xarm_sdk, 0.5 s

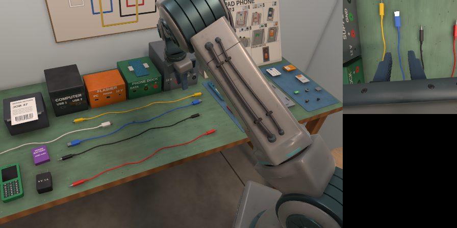R 461 -433 123, -16 -19 -97, -78 62 1, 27. Base. Camera 217 328 718, 25 -69 -68, -92 -39 5
arm.set_servo_cartesian([460.9, -432.9, 122.9, 179.6, -14.1, -128.3])
arm.set_gripper_position(212)
base.move(0.0, 0.0, 0.0)

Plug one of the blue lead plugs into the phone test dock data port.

arm.set_servo_cartesian([422.9, -478.5, 58.4, 179.6, -14.0, -128.2])
